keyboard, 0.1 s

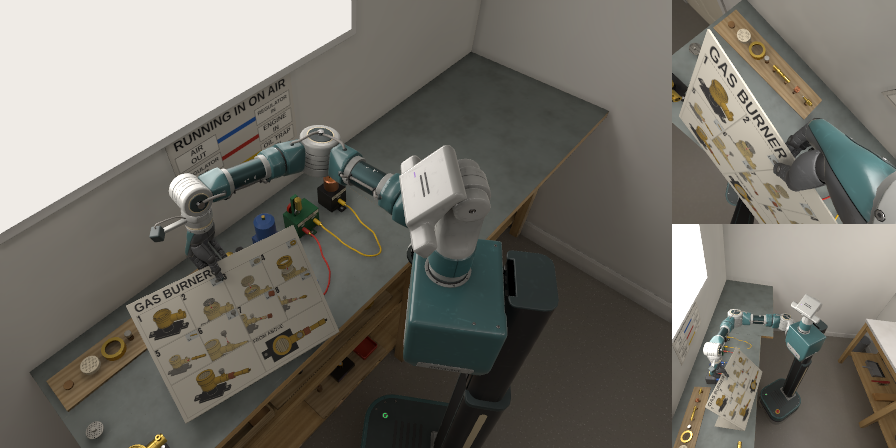R -301 973 661, 49 75 -45, -64 66 39, 0, tips 16 40 124, 21 53 125, 6 49 125, -12 45 120, -26 48 109. Base. Camera 1227, -2 77 64, 100 3 0

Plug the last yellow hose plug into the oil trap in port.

> f1 s1 middle 0 -3 -1
